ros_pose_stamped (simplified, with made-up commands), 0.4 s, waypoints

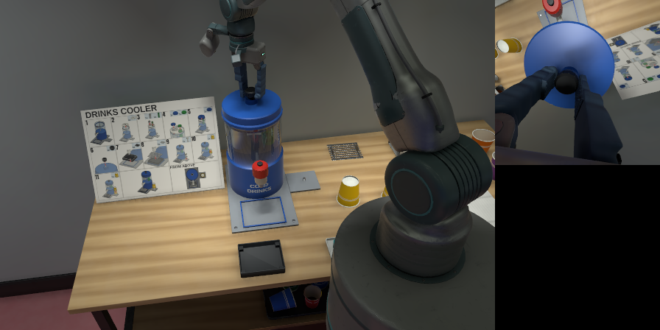R 641 133 339, 0 -1 -100, 75 67 0, 35. Base. Camera -355 441 936, 74 -22 -64, -33 -94 -6
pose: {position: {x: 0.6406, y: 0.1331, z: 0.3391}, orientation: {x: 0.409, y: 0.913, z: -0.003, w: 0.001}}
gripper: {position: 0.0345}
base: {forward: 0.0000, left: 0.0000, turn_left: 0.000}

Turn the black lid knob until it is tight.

pose: {position: {x: 0.6430, y: 0.1176, z: 0.3399}, orientation: {x: 0.793, y: 0.609, z: 0.001, w: -0.001}}
gripper: {position: 0.0003}
base: {forward: 0.0000, left: 0.0001, turn_left: 0.000}
